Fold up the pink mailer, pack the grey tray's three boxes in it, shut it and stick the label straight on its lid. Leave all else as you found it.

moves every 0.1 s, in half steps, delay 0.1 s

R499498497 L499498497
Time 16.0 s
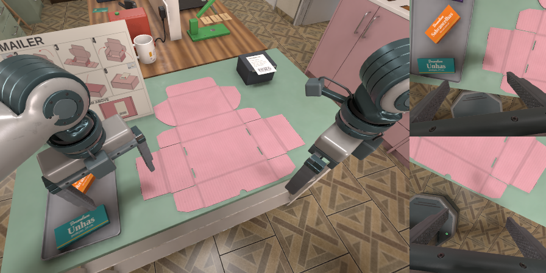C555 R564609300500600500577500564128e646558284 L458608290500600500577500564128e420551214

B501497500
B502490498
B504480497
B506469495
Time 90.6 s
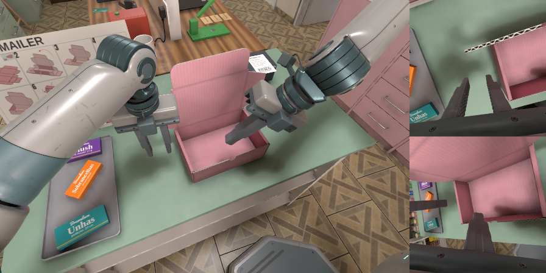C555 R522606323448585502585552497000e627533368 L468618316501600500598499518038e437559237

R606478589458550484509e638516506 L370518466499542502500
R603480595455560487514 L370520466499542502507
R601482595452566488500 L368520467499542502500
R598480596452566488513 L369518465500542500506
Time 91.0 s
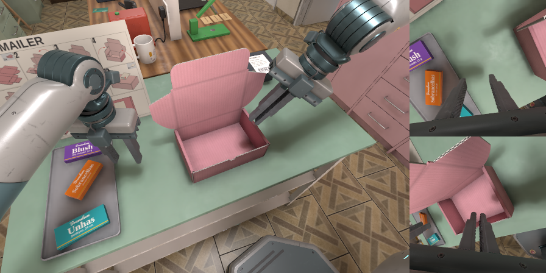C555 R539603338454589496582540460014e650537368 L447621311501600499600499494051e434563228

R598480596452568488500e616534488 L370518466502540501500e490512463
R598480596452566488507e607532483 L377518467502538501506e491508470
R597480593452566488500e597528480 L393516472501534503500
R593482589456562490512e586530480 L410512477501528503504
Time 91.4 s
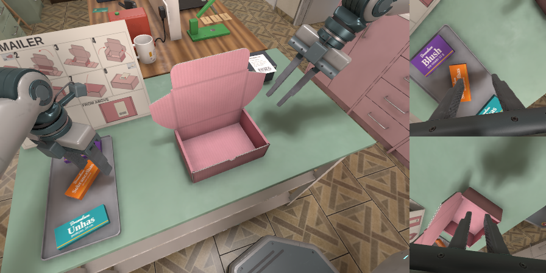C555 R555599353457590488562519424028e668542366 L426624306501600500596499473063e432564221

R581484578462552491500e569524482 L444508486501518503500
R566488563470542493500
R543492539481526494500 L490500497
R524496520490514497500
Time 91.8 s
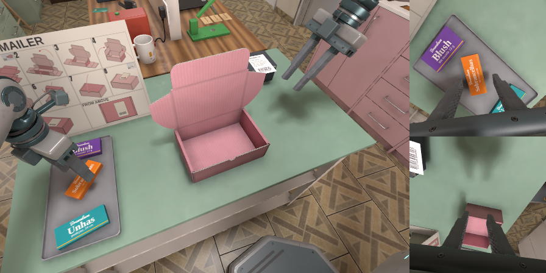C555 R566597365457588482541501409040e679546363 L419625304500600500594500465067e432565220

L499498497
hold
hold
hold
hold
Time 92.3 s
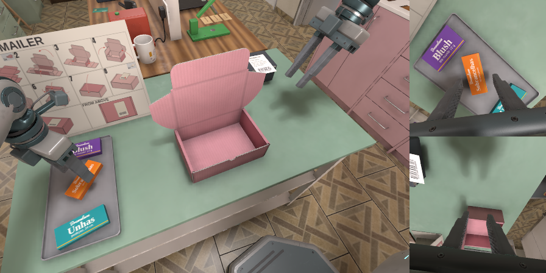C555 R567597366457588481539499408040e679546363 L419625304500600500594500465067e432565220

R501498498
hold
R504498497 L502498496
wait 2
R501498498 L501498498
hold
L498500499
L495508504500492500500
R501498498 L491520509500484500500
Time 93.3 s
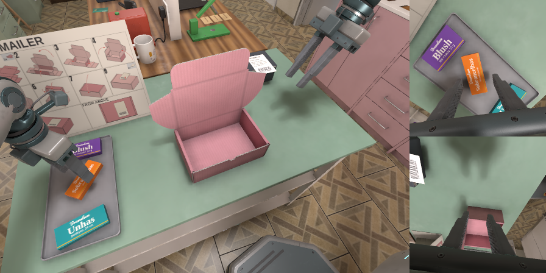C555 R567597366457588481539499408040e680546363 L419625304500600500594500465067e432565220

L491538509500484500500
L494552506
L497558501
L501554498
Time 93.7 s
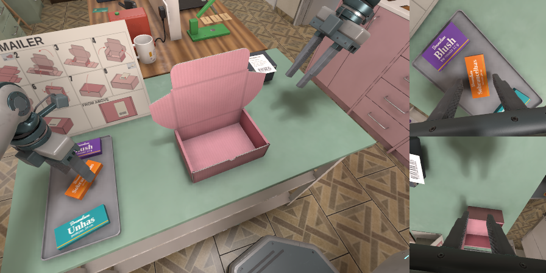C555 R567597366457588481539499408040e680546363 L417632306500600500596500473067e432568222

L501538498
hold
hold
hold
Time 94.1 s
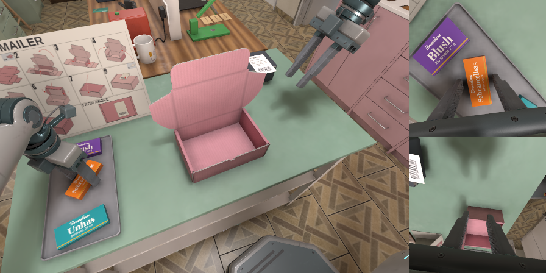C555 R567597366457588481539499408040e680546363 L417638306500600500596500473067e432571222

L501498498500500500468
hold
hold
hold
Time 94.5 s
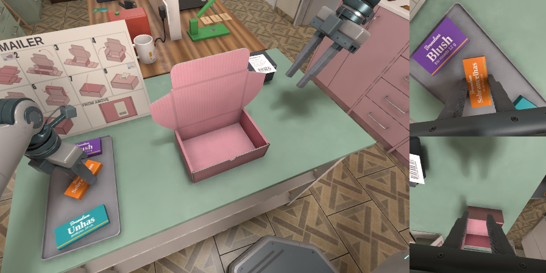C555 R567597366457588481539499408040e680546363 L417638306500600500596500473043e432571222

L501494498
L501476498
L505452498
L528428499500496500500
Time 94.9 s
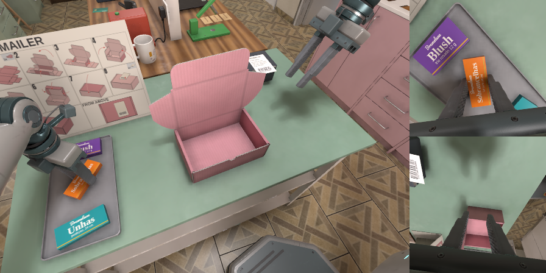C555 R567597366457588481539499408040e680546363 L417635306500600500596500473043e432570222

L556418501500492500500
L591426504500488500500e503462506
L618440505500484500500
L636454505498482499500
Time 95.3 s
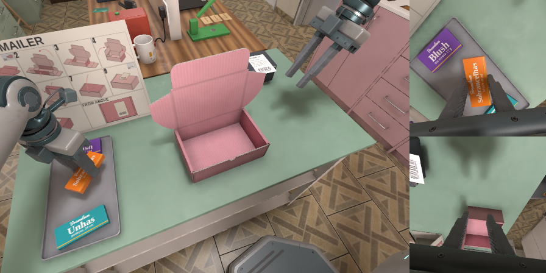C555 R567597365457588481539499408040e680546363 L429624306499600500598501478043e432564221

L642458506498482499500
L644460507499482497500
L644462507499480497500
L644464507499480497500e515476549
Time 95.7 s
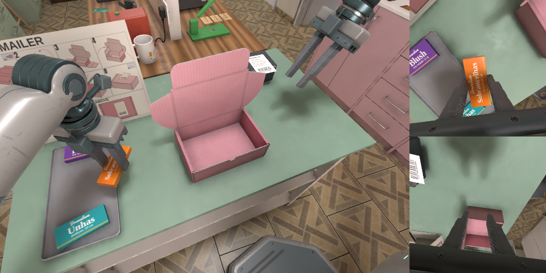C555 R567597366457588481539499408040e680546363 L451617308499600500599501489043e433561225

L644464512499478497500e519472558
L644466516501478498500e525468568
L644470523501476498500e531470578
L644476532501474498500
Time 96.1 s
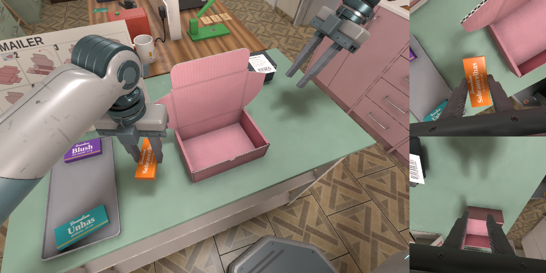C555 R567597366457588481539499408040e680546363 L474612310499600500600501501043e437556235

L642482540499472497500
L635492553499470497500
L629502565500466500500
L617510577500464500500e569488612
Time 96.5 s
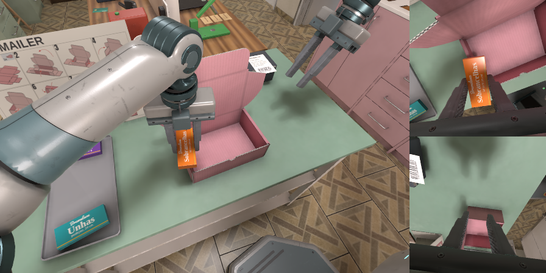C555 R567597366457588481539499408040e679546363 L496610318500600499598500518043e445552252

L607516580500464500500
L586516572501470498500
L565512556503476499500
L539508533
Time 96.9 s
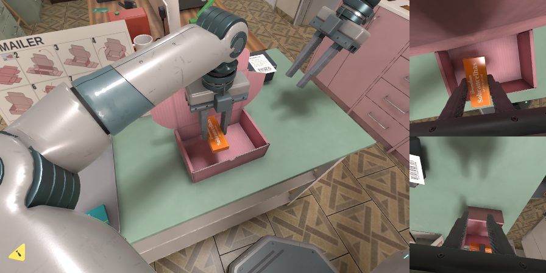C555 R567597366457588481539499408040e679546363 L512613331500600499594501535043e456551267

L519502515503492499500
hold
hold
hold
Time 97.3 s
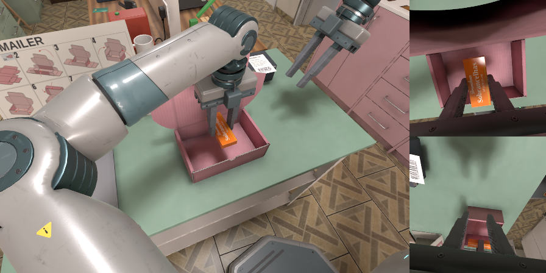C555 R567597366457588481539499408040e679546363 L514613333500600500592500538043e458551269

hold
hold
L497498496
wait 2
L499520497
L501546498
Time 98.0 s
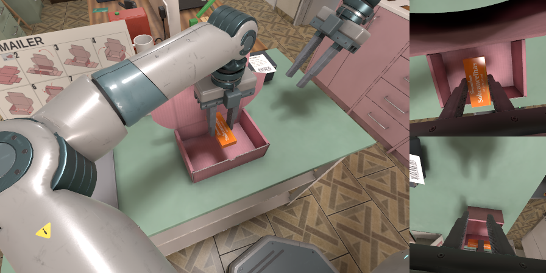C555 R567597366457588481539499408040e680546363 L514614333500600500592500538043e457552269

L501576498
L501592498
L503594499e496556507
L501588498e497550505
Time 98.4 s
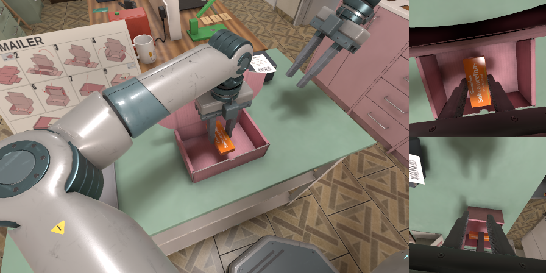C555 R567597366457588481539499408040e679546363 L514627333500600499592500538043e457560270

L503570499502498501500
L501554498
L501530498
L499514497500500500518
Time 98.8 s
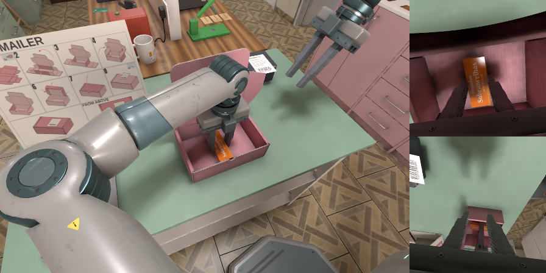C555 R567597366457588481539499408040e680546363 L514637333500600500592500539043e457565271

hold
hold
hold
L499496497
L499478497
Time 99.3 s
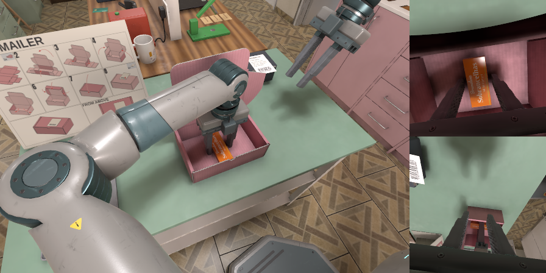C555 R567597366457588481539499408040e680546363 L514638333500600499592500539061e457565271

L499452497
L499418497
L497392496500502500500
L481386485500508500500
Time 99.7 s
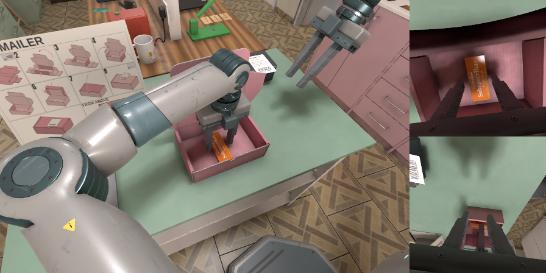C555 R567597366457588481539499408040e680546363 L514628333500600500592500539061e457560270

L459396471500518500500e478444461
L429434450500532500500e456468435
L408470434500544500500
L393500424500550500500
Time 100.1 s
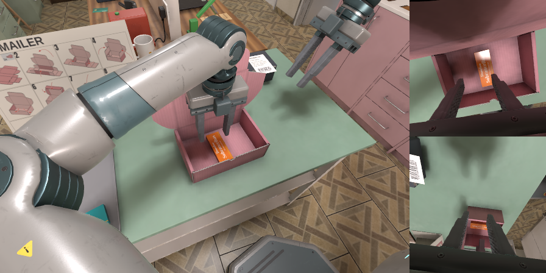C555 R567597366457588481539499408040e679546363 L505615327500600500597500525061e451553262

L386510420500554500500
L386514420498556499500
L386514420498556499500
L386514420498556499500e451524389
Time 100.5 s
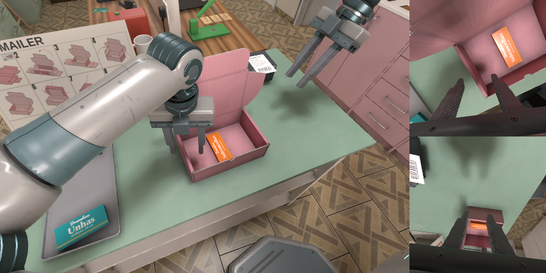C555 R567597366457588481539499408040e680546363 L487617315500600500600500495061e440558244

L384514419499556502505e455520385
L384514419499558502500
L387514419499558502500
L386514420500558500500
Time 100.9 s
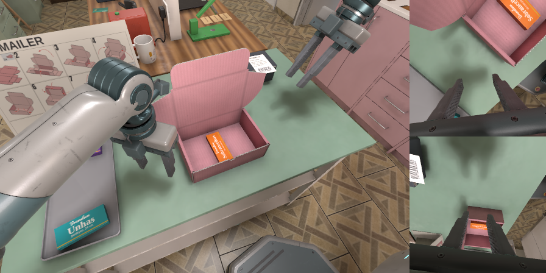C555 R567597366457588481539499408040e680546363 L468620302500600500593500464066e433561225

L386514420500558500500
L386514420500556500500
L386514420499556502500e491512399
L388514421499554502500
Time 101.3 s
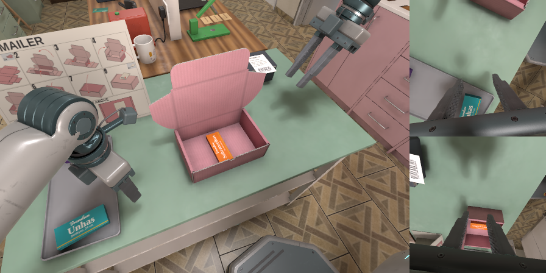C555 R567597365457588481539499408040e680546363 L450622290501600500577499436066e430565207

L391512425501552503500
L403512432499548502500
L418510442500540500500
L447506460499526502500
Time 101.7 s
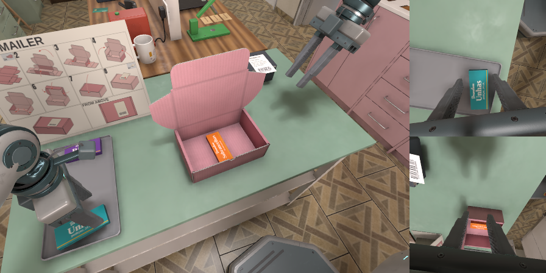C555 R567597365457588481539499408040e680546363 L434625278501600500557499418066e430567194

hold
hold
hold
hold
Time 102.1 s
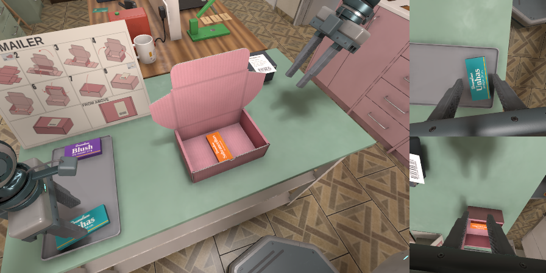C555 R567597366457588481539499408040e679546363 L430625276500600499552500415066e431567192

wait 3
L502498501
L504498502
hold
hold
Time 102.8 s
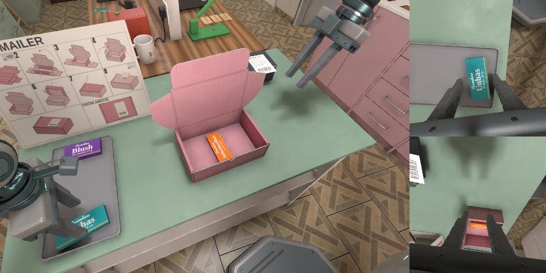C555 R567597365457588481539499408040e679546363 L430625276500600499552500415066e430567192

hold
hold
L490508490503500499500
L479520484503500499496
L477538483
